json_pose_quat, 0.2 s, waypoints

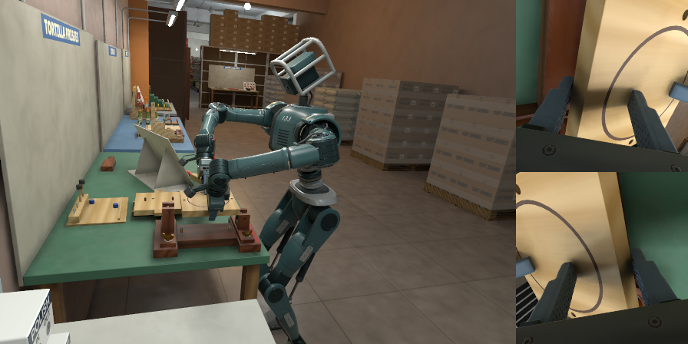R 459 170 937, 1 57 -82, -3 -82 -57, 56. L 462 312 936, -1 -58 -81, -2 -81 58, 56. Base. Camera 645 1332 1387, -30 -91 -29, -95 29 8
{"right": {"position": [0.459, 0.170, 0.937], "rotation": [0.299, -0.954, 0.015, -0.001], "gripper": 0.056}, "left": {"position": [0.462, 0.312, 0.936], "rotation": [0.307, 0.952, -0.013, -0.003], "gripper": 0.056}, "base": [0.000, 0.000, 0.000]}

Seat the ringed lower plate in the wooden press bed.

{"right": {"position": [0.463, 0.198, 0.906], "rotation": [0.308, -0.951, 0.015, -0.001], "gripper": 0.055}, "left": {"position": [0.467, 0.330, 0.903], "rotation": [0.306, 0.952, -0.014, -0.001], "gripper": 0.055}}
